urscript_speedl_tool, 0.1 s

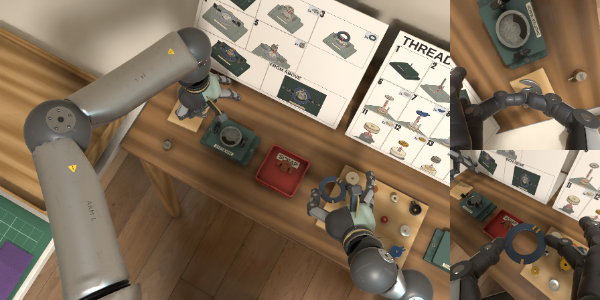R 213 1106 286, -13 64 75, 99 -1 17, 51, tips 0 -35 145, 23 78 145, 0 34 146, -23 78 145. L -62 1182 504, 4 100 2, -83 5 -55, 0, tips 0 11 128, 23 -82 143, 0 -7 130, -23 -87 141. Camera 1271, -1 95 32, 100 1 0

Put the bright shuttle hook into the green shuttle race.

speedl(in_tool([0.000, 0.001, 0.000, 0.00, 0.00, 0.00]), a=5) # right
rq_move(181) # right
set_thumb([0.000, 0.000, 0.000]) # right
set_index([0.000, 0.000, 0.000]) # right
set_middle([0.000, 0.000, 0.000]) # right
set_ring([0.000, 0.000, 0.000]) # right
speedl(in_tool([0.038, -0.023, -0.002, -0.01, 0.08, 1.48]), a=5) # left
rq_move(255) # left
set_thumb([0.000, 0.000, 0.000]) # left
set_index([0.000, 0.000, 0.000]) # left
set_middle([0.000, 0.000, 0.000]) # left
set_ring([0.000, 0.000, 0.000]) # left
